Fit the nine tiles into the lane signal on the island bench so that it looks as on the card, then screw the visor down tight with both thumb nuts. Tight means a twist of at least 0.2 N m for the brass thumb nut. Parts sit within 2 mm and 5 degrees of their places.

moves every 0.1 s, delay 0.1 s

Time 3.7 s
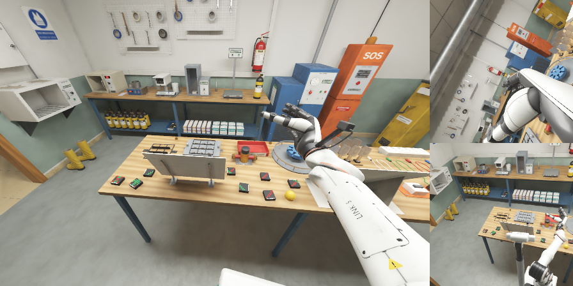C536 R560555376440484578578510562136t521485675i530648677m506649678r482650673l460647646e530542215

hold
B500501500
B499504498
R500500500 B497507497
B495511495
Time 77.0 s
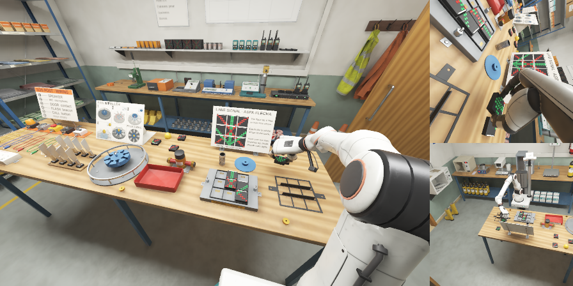C536 R592638398528586542412506547031t521531676i521603678m509564589r485561579l469559572e560541275

R448497458495493499500
R446497460495493499500
R446497463495494499500
R445497466496494499500
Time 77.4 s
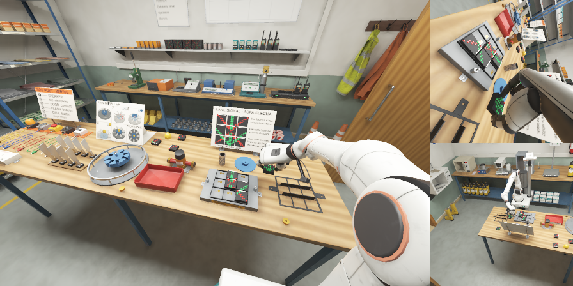C536 R570637380526587541408510537031t521531676i521603678m509564589r485561579l469559572e549535257

R442497468496493498500
R442497470496494498500
R442498471497495499500
R444499472498495500500
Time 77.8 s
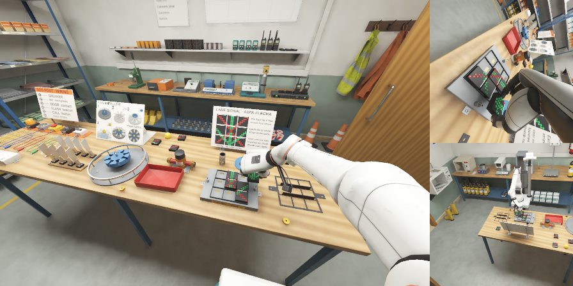C536 R545636366527588539406516529031t521531676i521603678m509564589r485561579l469559572e544535241

R448501474498495500500
R457504478498496500500
R466507483498497501500
R479510489
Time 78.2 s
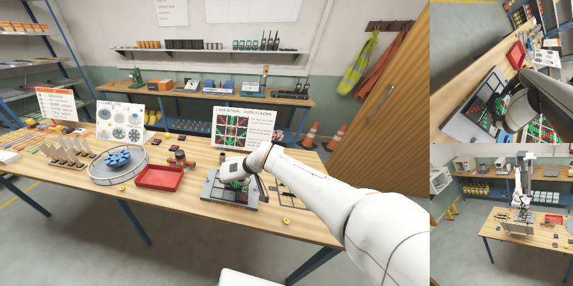C536 R523637355527588538405519523031t521531676i521603678m509564589r485561579l469559572e546536231

R490510495
R497507498
hold
hold
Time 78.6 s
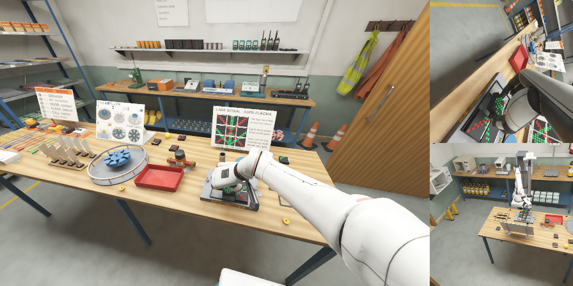C536 R517641352526589538404519521031t521531676i521603678m509564589r485561579l469559572e547536232

hold
hold
hold
R501500501
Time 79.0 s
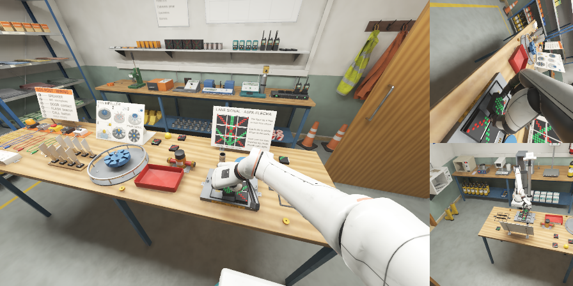C536 R517641352525589538404518521031t521531676i521603678m509564589r485561579l469559572e547536232

hold
hold
hold
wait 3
R501506499501499500500
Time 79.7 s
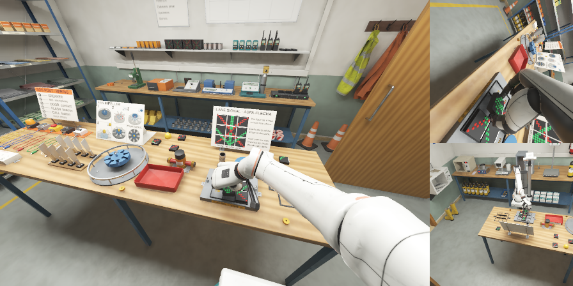C536 R517641352525589538404518521031t521531676i521603678m509564589r485561579l469559572e547536232

R502513498
R502513498500499500500
R501509499
R500504502
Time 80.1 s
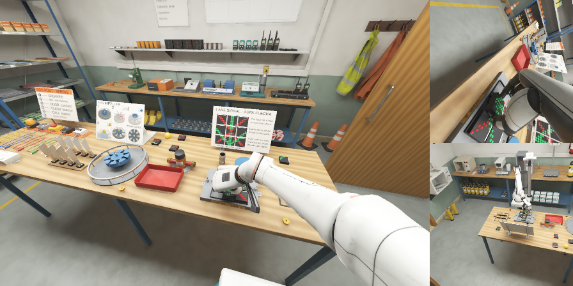C536 R517646352525589538404518520031t521531676i521603678m509564589r485561579l469559572e546536233

R499500503501500500500
R499500501503500500500
R499502498506499499500
R500502497507499499500
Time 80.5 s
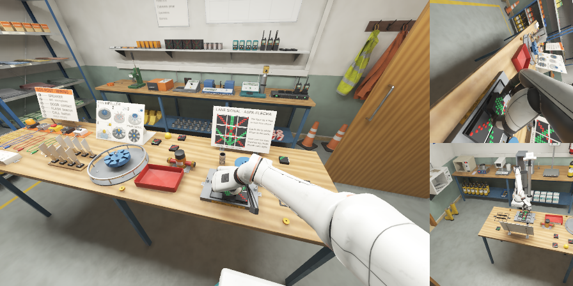C536 R517647353525588541404518520031t521531676i522603678m509564589r485561579l469559572e546535234

R500502497506499499500
hold
R501501499500500500500
hold
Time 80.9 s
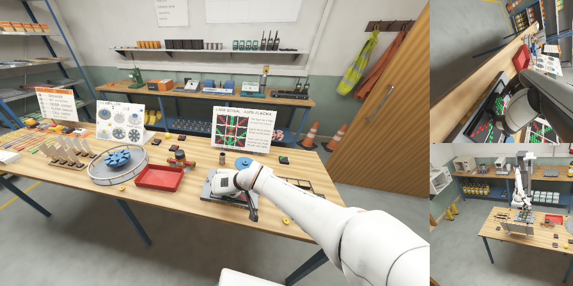C536 R517647352526584547404518521031t521531676i522602678m509564589r485561579l469559572e547536230

Rt503514498
hold
hold
Rt501507499i500493499
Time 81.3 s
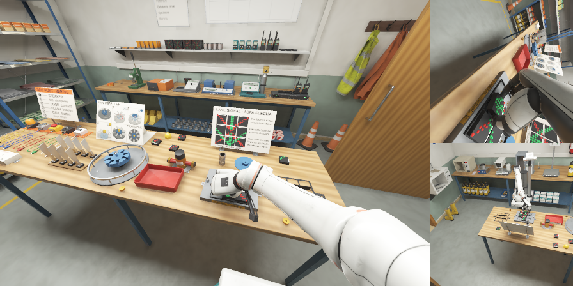C536 R517647352526585547404518521031t521531676i522602678m509564589r485561579l469559572e547536231

R500500499t499500500i500500501
Rt500499500i500501500
R501499500t500499500i500501500
Rt500498500i500502500
Rt500497500i500502500
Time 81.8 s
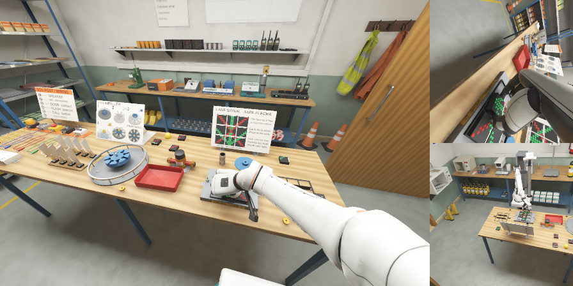C536 R517647352526585546404518521034t520529676i521604678m509564589r485561579l469559572e547536230

Rt500494500i500505500m500498506r500498505l501498503
Rt501495500m500497510l500498504
Rm500498511r500498510l501497508
Rm500500509r500498507l500499505
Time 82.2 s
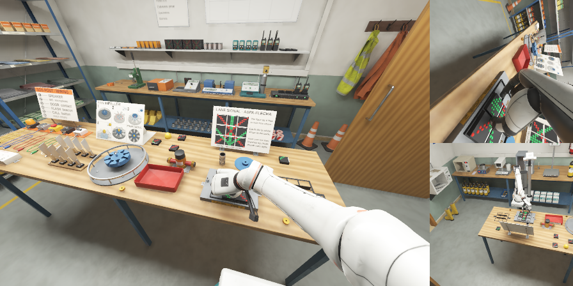C536 R517647352526585546404518521040t520524676i521609678m509562595r486559583l469558575e547536230

Rr500500505
Rm499500504r500500503l501500502
Rr500500503l501500502
Rm500500501l501500502
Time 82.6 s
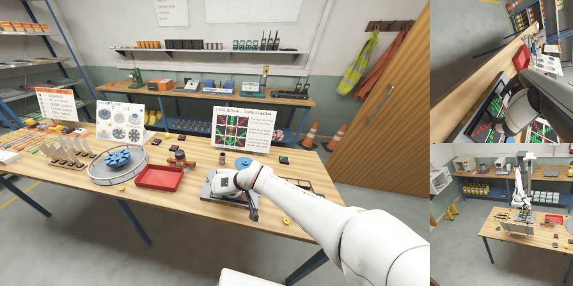C536 R517647352526585546404518521042t521523676i521610678m509562604r486558591l469556581e547536230

R501493500r500499502l500500502
R501483500
R500482499l501499502
R501490499
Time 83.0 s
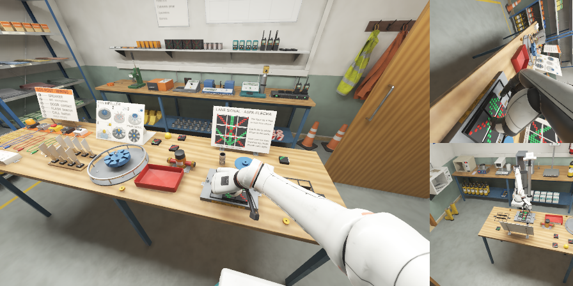C536 R517644352526585547404518521042t521523676i521610678m509562605r486557594l469556583e548536228

R501498500
hold
hold
R500485500
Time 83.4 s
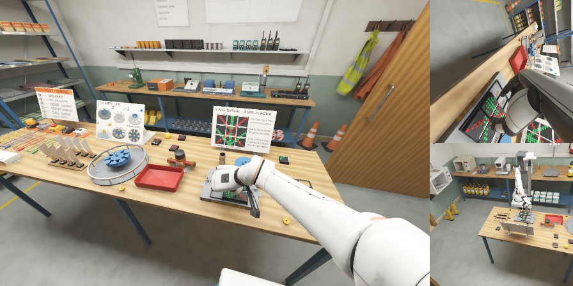C536 R517642352526585546404518521042t521523676i521610678m509562605r486557594l470555585e548537227

R500473500
R501479499
hold
hold
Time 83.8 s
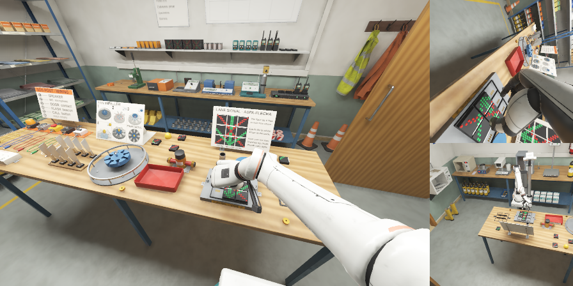C536 R516634352526585547404518521042t521523676i521610678m509562605r486557594l470555585e548538224

hold
B500501500
B500507500
R500499500 B500518500
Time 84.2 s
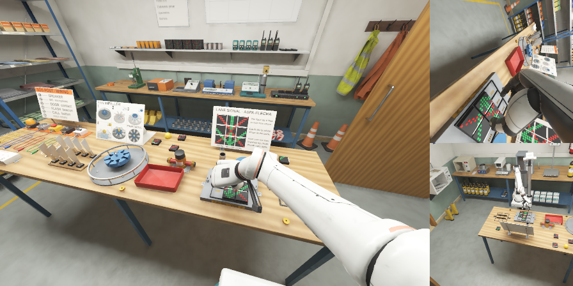C536 R517634352526585546404518521042t521523676i521610678m509562605r486557594l470555585e548538224

B501530501
B501541501
B501551501
B501558501
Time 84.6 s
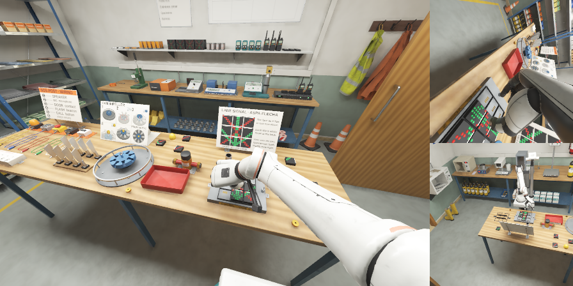C536 R516634352525585547404518521042t521523676i521610678m509562605r486557594l470555585e548538224

B501561501
B501563501
B501561501
B501557501
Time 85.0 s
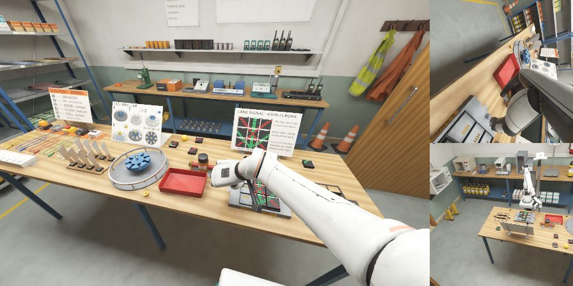C536 R517634352526585547404518521042t521523676i521610678m509562605r486557594l470555585e548538224

B501550501
B500542501
B500530500
B500518500
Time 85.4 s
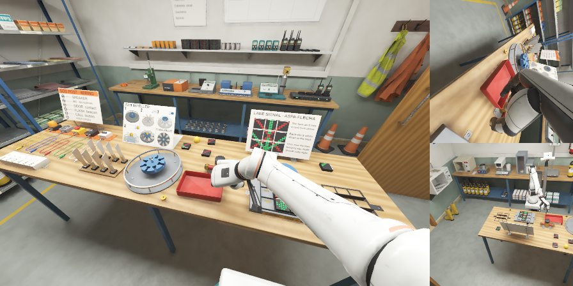C536 R517634352526585546404518521042t521523676i521610678m509562605r486557594l470555585e549537224

hold
hold
R493500508499503501500 B500500500
R483501517497506501500t500497500i500504500
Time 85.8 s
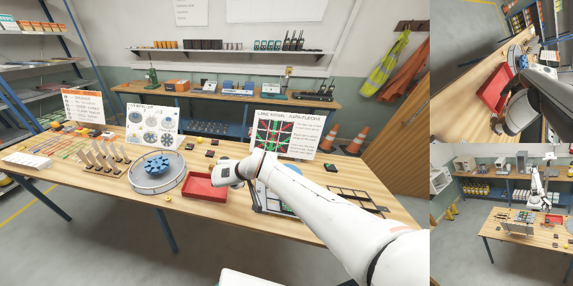C536 R517634352526585546404518521042t521523676i521610678m509562605r486557594l470555585e548538224

R475502525495509502500
R472501529495512503500t500497500
R468501533494515505500
R467501534494516506500
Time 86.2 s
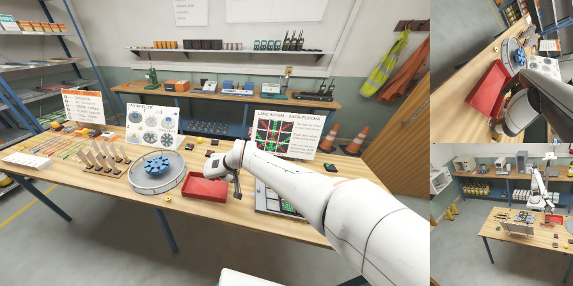C536 R507635362530588536407518533046t521520676i521613678m509562605r486557594l470555585e547535239

R466501536494518507500
R466502539493520508500
R465502544493522510500
R464502548493525512500
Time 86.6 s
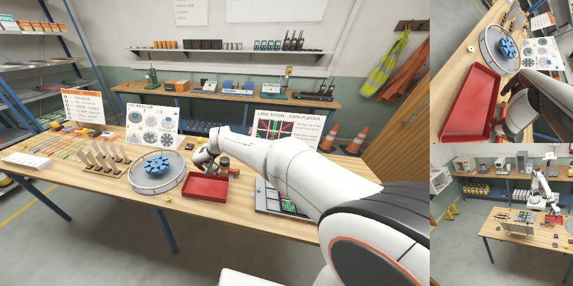C536 R493636377529594517418515555047t521519676i521614678m509562605r486557594l470555585e539536261

R467502550494527514500
R468502553495528515500
R472503554497528516500
R474503556499528516500
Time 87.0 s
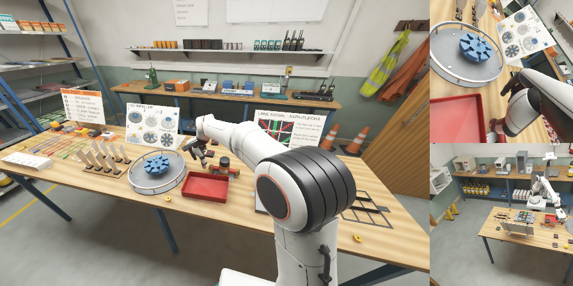C536 R477638398513599496444511582047t521519676i521614678m509562605r486557594l470555585e529544284

R478503557500527516500
R481503557502526516500
R484504558503525515500
R485505557504524514500
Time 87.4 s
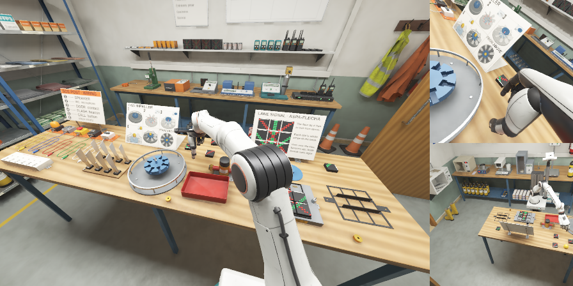C536 R465640422487599492480505598047t521519676i521614678m509562605r486557594l470555585e523557301

R487507553505521512500
R488508550506518510500
R490511540505513508500
R492513530504510506500
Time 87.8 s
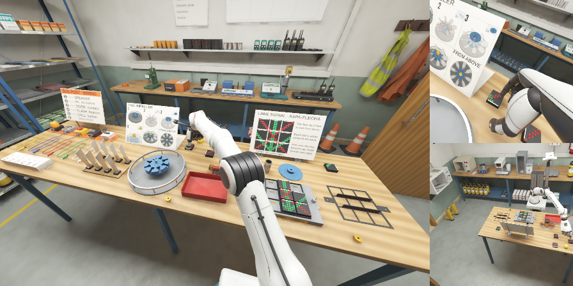C536 R458643446469595502510501599047t521519676i521614678m509562605r486557594l470555585e517575315

R497513517504506503500
R499511507
R501505502
R501501500
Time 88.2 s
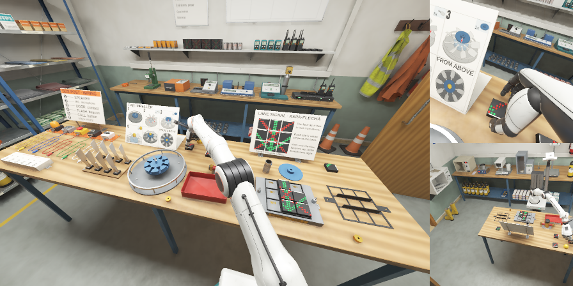C536 R455649455464593508519499598047t521519676i521614678m509562605r486557594l470555585e515586320

hold
hold
hold
hold
R501498498
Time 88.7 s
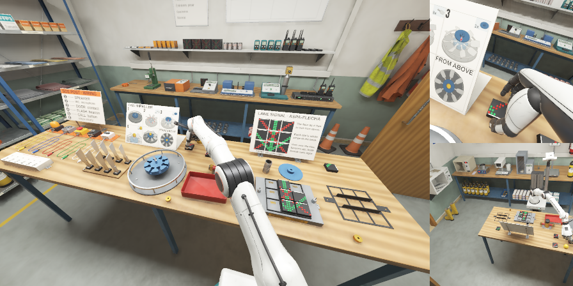C536 R455650456464593509519498598047t521519676i521614678m509562605r486557594l470555585e515585320

hold
R501498498
hold
hold
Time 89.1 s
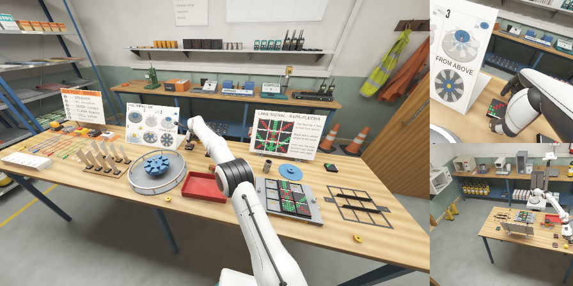C536 R455650456464593509519498598047t521519676i521614678m509562605r486557594l470555585e515585320

R501505499
R502512500501500501500t500505500i500497500
R502515500t500510500i500492500
R502510500t500513500i500488500
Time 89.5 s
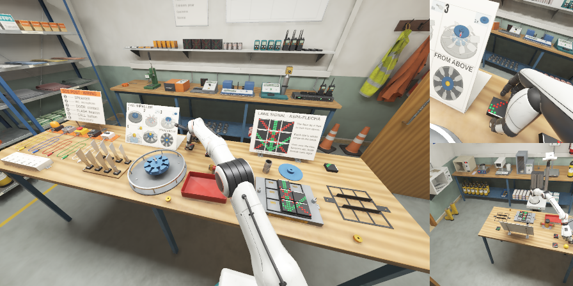C536 R456653456464593509519498598044t521522676i521612678m509562605r486557594l470555585e515585320

R501506499t500506500i500492500
R501503499t500503499i500495499m500500499r500500499l500500499
Rt501508498i501491498m500500496r500500496l500501497
Rt501514497i501486497m500500495l501500496
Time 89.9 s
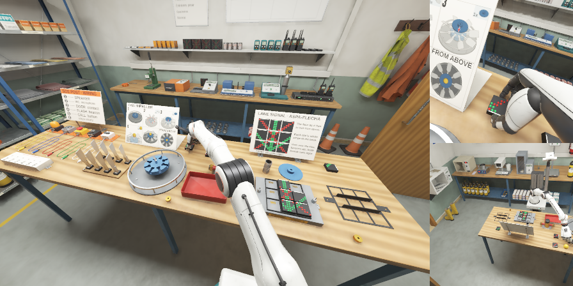C536 R456656456463593510519497598032t521529676i521604678m509562605r486557593l470555584e515586321

Rt501514498m500500495r500500496l501501496
Rt501514498i502486498m500500495r500500496l501501496
Rm500500496r500500496
Rm500500496r500501496l500501497
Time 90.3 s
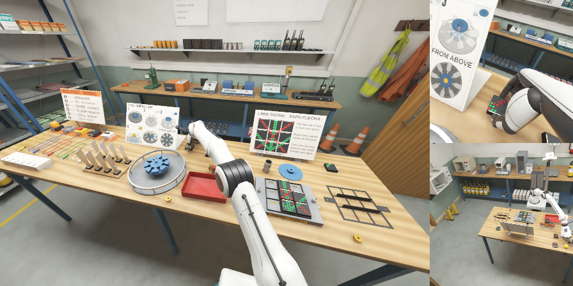C536 R456656456464593510519497598030t522531676i522603678m509562598r486557588l470557579e515586321

R501497498m500500496r500501496l500501497
R501489498
R502478498i501486497m500500496r500501496l500501497
R508465495501504500500
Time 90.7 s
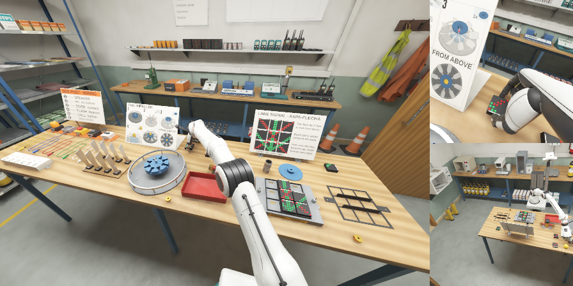C536 R456654456463593510519497598030t522531676i522603678m509562593r486557584l470558575e515585320

R517459491500510500500m500501497r500501497l500501497
R531461483499517499500m500502498r499502498
R543470478498522499500
R550477474499526499500
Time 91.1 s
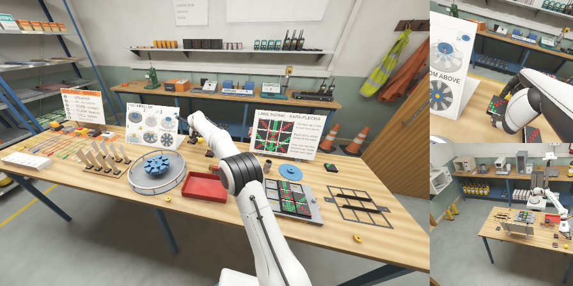C536 R466638451466593516537498593031t521530676i522602678m509564589r486559580l469559572e517574314

R553485473498529498500r500502499
R554492472497531498500
R555495472497533498500
R552497472497533498500
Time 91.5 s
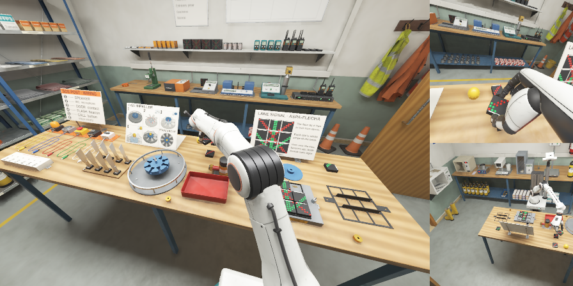C536 R489633441475593527573500568031t521530676i522602678m509564589r486561579l469559572e522559303

R550497472497534499500
R547498472497534499500
R546498470497534499500
R543498468497533499500
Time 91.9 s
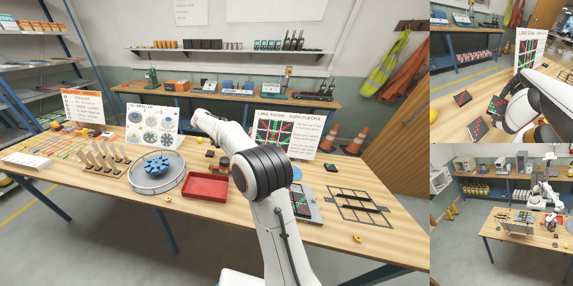C536 R511632429489593534597502524031t521530676i522602678m509564589r486561579l469559572e523556299

R541499466497533499500
R538499465497534500500
R536499463497534500500
R533499461498533500500
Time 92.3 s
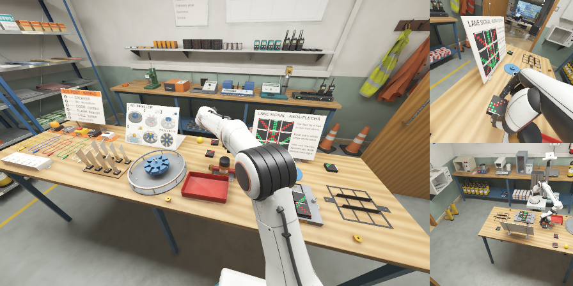C536 R529631415505594534597504475031t521530676i522602678m509564589r486561579l469559572e525555300

R532499458498534501500
R530498456498534501500
R528499454498534501500
R526499452498533501500
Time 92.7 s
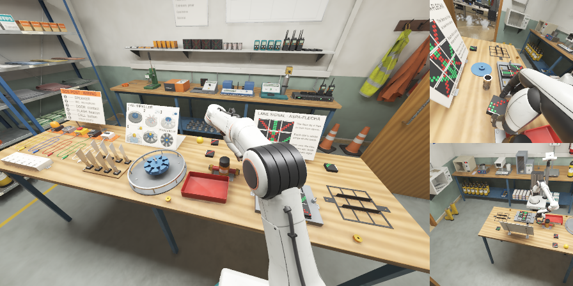C536 R542631396518594528573506432031t521530676i522602678m509564589r486561579l469559572e529554299

R525499449498534501500
R525498446498534501500
R525499444499533501500
R525501443499532501500
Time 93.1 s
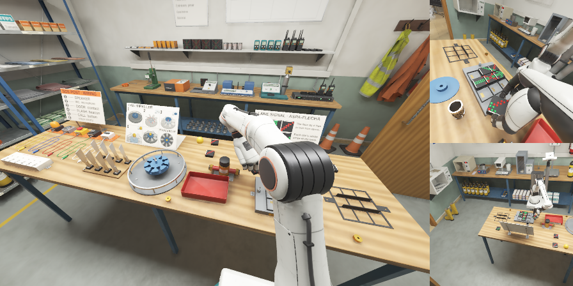C536 R554630373527595516531507405031t521530676i522602678m509564589r486561579l469559572e536549294

R525503443498530502500
R524506446498527502500
R521510451499523501500
R515516462499517500500
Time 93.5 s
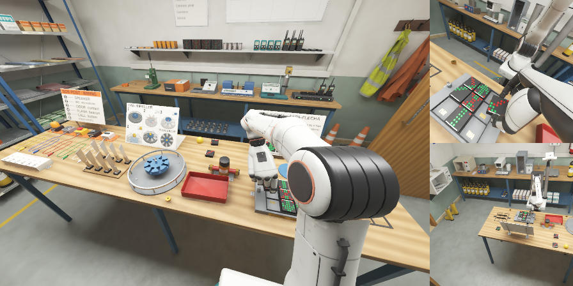C536 R564633350529595505490508401031t521530676i522602678m509564589r486561579l469559572e543542283

R510519474499511500500
R506518486499506501500
R503514494499502501500
R500507498
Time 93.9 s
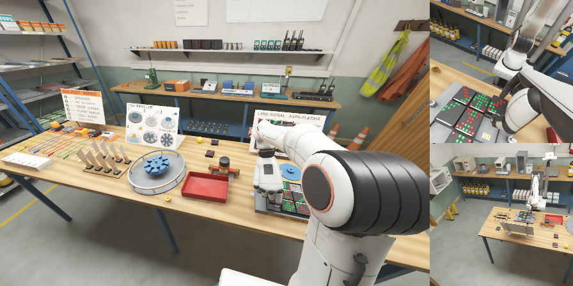C536 R568641340529596501476508403031t521530676i522602678m509564589r486561579l469559572e546540277

R500502499
hold
hold
hold
hold
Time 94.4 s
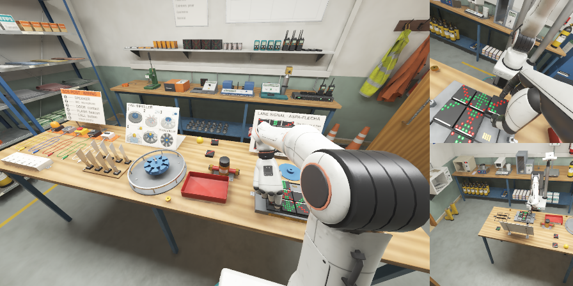C536 R568642340529596500476507403031t521530676i522602678m509564589r486561579l469559572e546541278

R500500499
hold
R500500499
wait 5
R499506498
R499513497
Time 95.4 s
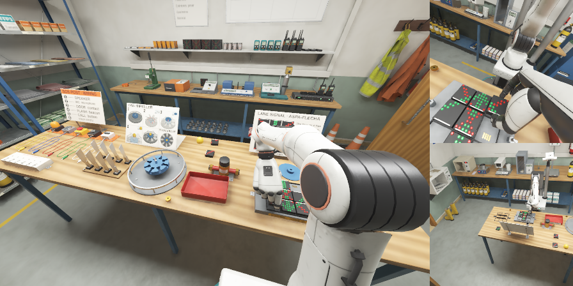C536 R567642340529596500476507403031t521530676i522602678m509564589r486561579l469559572e546541279

R499512498
R500507499501500500500t500515498
R501503497
R502501496500500500500
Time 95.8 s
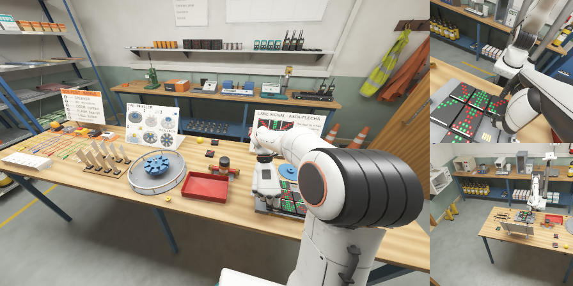C536 R567647340530596500476508403031t521530676i522602678m509564589r486561579l469559572e546541280

R501501498497500498500
R500502500494500496500
R498503501493500495500
R498504501494500495500
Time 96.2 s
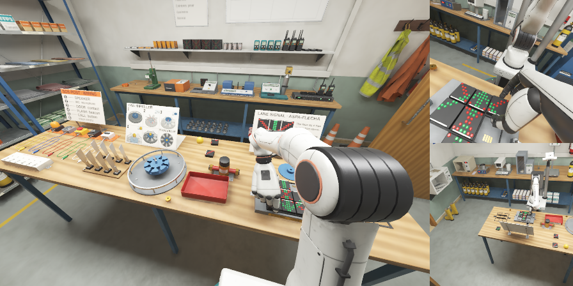C536 R567648339532595496476504403032t521530677i521602678m509564589r486561579l469559572e546542283

R499504501496500498500
R500503500
hold
hold
